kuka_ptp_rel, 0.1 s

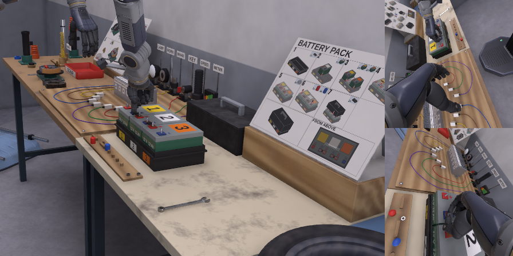R joints 24 92 -144 85 30 2 68, 485 -83 102, 0 0 -100, 53 85 0, 2, tips 17 34 106, 18 59 108, 7 44 74, -10 40 66, -21 39 59. L joints 68 68 -80 99 85 -88 -47, 420 270 251, -7 25 -97, -25 93 26, 85, tips 15 3 124, 21 -97 125, 4 -97 125, -12 -98 122, -27 -94 107. Torso joints 685. Base. Camera -91 -1344 534, 50 80 -32, 86 -51 6

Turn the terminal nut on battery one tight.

R: PTP_REL {A1 2.88, A2 -2.14, A3 3.54, A4 2.20, A5 0.30, A6 -6.25, A7 0.18}
R: GRIP(0.4)
R: SET_index({index_x 0.1, index_y -1.1, index_z 0.0})
L: PTP_REL {A1 0.01, A2 0.01, A3 0.00, A4 0.06, A5 0.00, A6 -0.01, A7 0.05}
L: GRIP(85.2)
